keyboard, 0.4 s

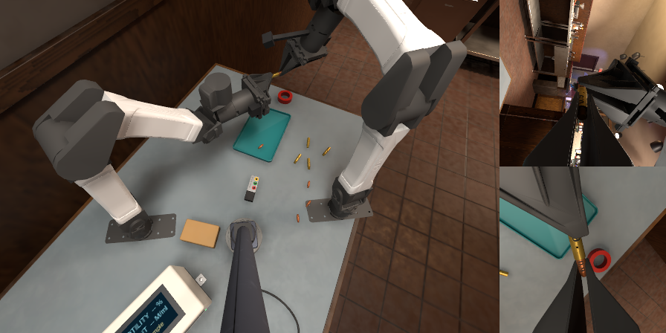R 92 395 517, -26 94 23, -46 -33 83, 7. L 53 399 501, 85 -1 52, 1 -100 -3, 9. Camera 626, 0 88 47, 100 0 0

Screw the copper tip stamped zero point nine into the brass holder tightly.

R> r2 x5 L> r2 i2 j1 x9
